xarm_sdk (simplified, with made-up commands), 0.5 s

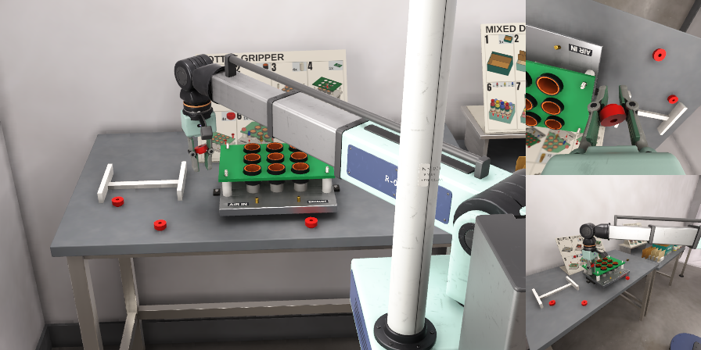R 676 496 137, 0 0 -100, -28 96 0, 18. Camera -847 385 923, 88 -2 -48, -4 -100 -3
arm.set_servo_cartesian([676.0, 496.3, 136.8, 179.9, 0.0, -164.0])
arm.set_gripper_position(162)

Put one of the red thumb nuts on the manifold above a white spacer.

arm.set_servo_cartesian([667.3, 533.3, 90.9, 179.8, 0.0, -164.0])
